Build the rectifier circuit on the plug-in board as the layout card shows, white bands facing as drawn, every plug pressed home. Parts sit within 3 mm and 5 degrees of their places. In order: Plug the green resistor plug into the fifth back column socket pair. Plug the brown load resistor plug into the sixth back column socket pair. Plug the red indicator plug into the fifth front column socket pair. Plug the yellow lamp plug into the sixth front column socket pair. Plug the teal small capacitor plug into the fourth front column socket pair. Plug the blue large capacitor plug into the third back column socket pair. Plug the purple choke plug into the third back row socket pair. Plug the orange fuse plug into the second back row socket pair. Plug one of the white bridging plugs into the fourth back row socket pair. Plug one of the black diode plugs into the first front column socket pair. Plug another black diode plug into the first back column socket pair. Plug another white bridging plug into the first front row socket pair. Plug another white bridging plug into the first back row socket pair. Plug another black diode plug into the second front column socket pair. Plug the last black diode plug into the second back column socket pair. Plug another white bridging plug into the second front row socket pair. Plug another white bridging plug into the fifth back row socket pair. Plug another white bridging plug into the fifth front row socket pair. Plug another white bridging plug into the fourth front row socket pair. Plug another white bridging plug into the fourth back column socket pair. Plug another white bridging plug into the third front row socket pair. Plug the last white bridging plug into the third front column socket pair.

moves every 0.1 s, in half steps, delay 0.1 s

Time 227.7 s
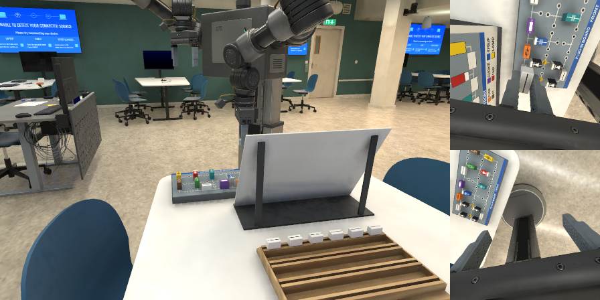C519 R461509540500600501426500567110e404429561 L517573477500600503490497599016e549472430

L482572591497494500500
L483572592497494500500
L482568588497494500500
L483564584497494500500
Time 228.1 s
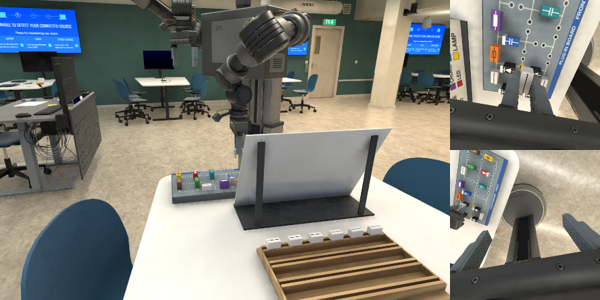C519 R461509541500600501426500567110e404429561 L514587495500600502486498599016e526488438

L486554567497494500500
L488542550497494500500
L493522527499496501500
hold
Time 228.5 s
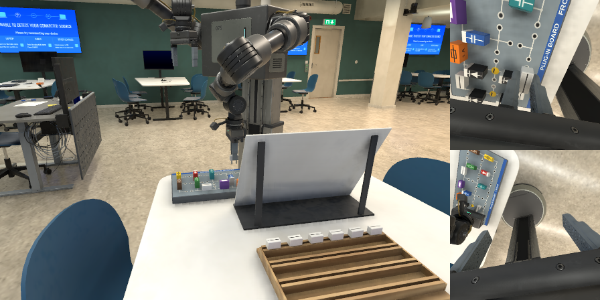C519 R461509541500600501426500567110e404429561 L511598508500600500481500598016e511504452

hold
hold
hold
L501518499
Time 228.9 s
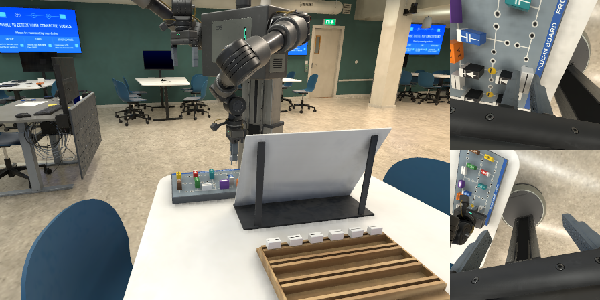C519 R461509540500600501426500567110e404429561 L511598508500600500481500598016e511504452

L501538499500502500500
L501552499
L501554499
L500548500e537554499
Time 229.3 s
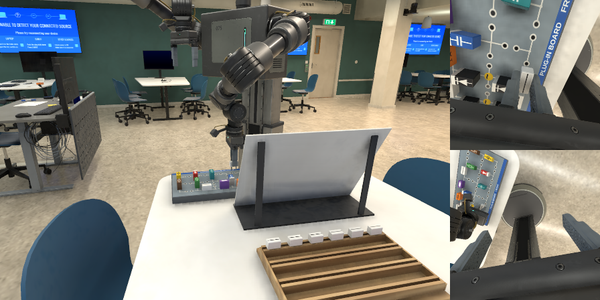C519 R461509541500600501426500567110e404429561 L511605508500600500482500598016e514509452

L500536500e534546499
L501528499e523530500
L501520499
L501518499
